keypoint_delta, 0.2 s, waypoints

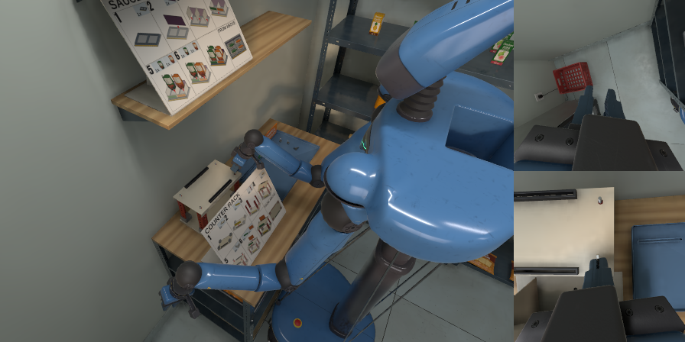R -78 934 899, -37 92 17, 41 0 91, 3. L -273 1024 345, -42 90 -6, 78 40 48, 21. Base. Camera 1984, 2 73 69, 100 -2 0

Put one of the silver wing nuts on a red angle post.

R501503500502501505498501497 L500500500 B500500500
